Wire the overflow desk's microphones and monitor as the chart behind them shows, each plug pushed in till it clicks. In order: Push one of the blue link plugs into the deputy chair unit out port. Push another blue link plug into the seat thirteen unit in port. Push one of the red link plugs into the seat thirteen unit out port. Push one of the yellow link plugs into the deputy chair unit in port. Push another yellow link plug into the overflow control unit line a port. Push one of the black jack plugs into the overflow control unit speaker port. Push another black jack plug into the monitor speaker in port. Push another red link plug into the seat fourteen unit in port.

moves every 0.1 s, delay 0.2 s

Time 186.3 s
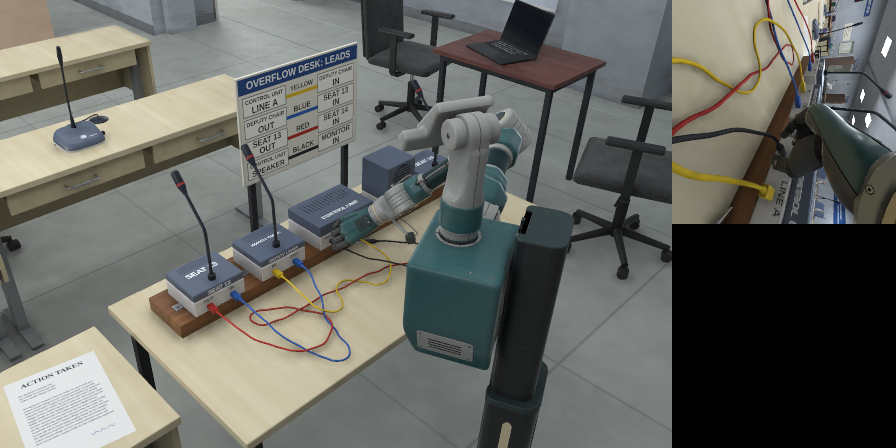C533 R503764634454575548427499431018t515524624i515570625m507543574r490540566l479540559e601671617

R532480483500489500500
R530492497500485500500
R522499515500482500500
R515502528500480500500
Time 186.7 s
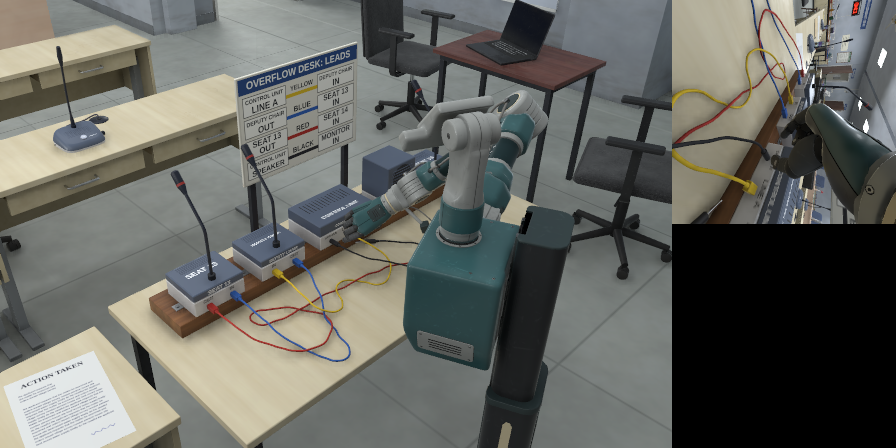C533 R512753627450574544433499426018t515524624i515570625m507543574r490540566l479540559e606657611

R512503534500480499500
R511502535500480499500
R511501535500481499500
R511504535501481500500
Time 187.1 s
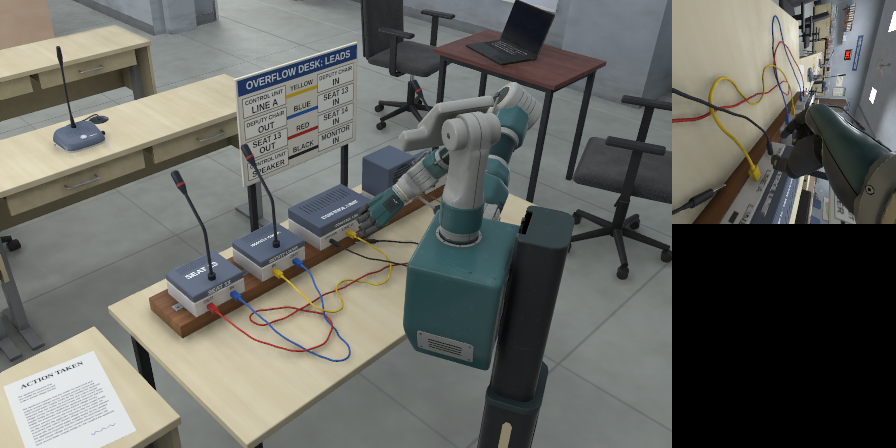C533 R519753636440574530455499411017t515524624i515570625m507543574r490540566l479540559e601655613

R511507535501481500500
R512515531500484500500
R513525524500490499500
R511530514500495499500
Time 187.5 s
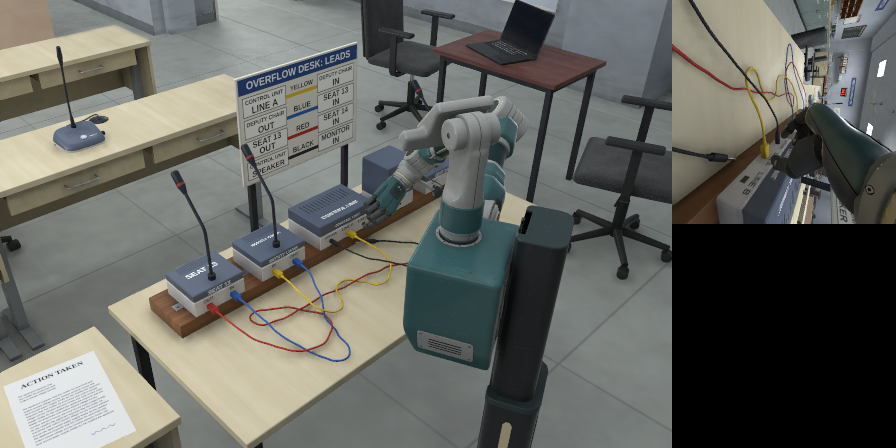C533 R523755650434574513481500402017t515524624i515570625m507543574r490540566l479540559e597667618

R507527506
R503518501
R501508499
hold
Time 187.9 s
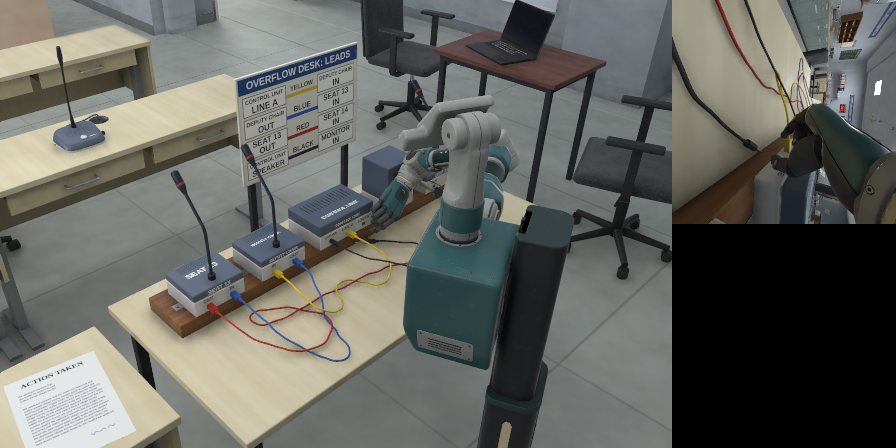C533 R528765657433574505491499400017t515524624i515570625m507543574r490540566l479540559e597688620

hold
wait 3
R501498498
hold
hold
